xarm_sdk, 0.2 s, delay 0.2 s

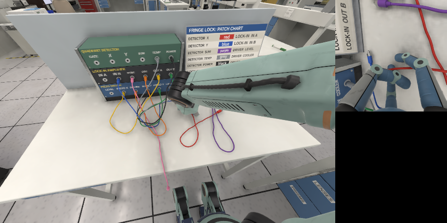R 442 37 884, 46 -33 -82, -67 47 -57, 26, tips 0 28 102, 15 9 147, -15 9 147. Base. Head -9 49. Camera 96 198 1276, 65 -10 -75, -15 -99 0
arm.set_servo_cartesian([441.9, 36.8, 884.4, -145.2, -0.1, -125.3])
arm.set_gripper_position(155)
arm.move_thumb(0.0, 27.9, 102.3)
arm.move_index(15.4, 8.6, 146.6)
arm.move_middle(-14.9, 9.0, 146.6)
base.move(0.0, 0.0, 0.0)
head.move(-8.6, 48.8)

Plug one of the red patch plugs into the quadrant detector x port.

arm.set_servo_cartesian([441.8, 20.3, 884.8, -145.7, -0.3, -125.3])
arm.move_index(15.5, 8.6, 147.4)
arm.move_middle(-14.7, 9.1, 146.6)
base.move(0.0, 0.1, 0.0)
head.move(-8.8, 48.8)
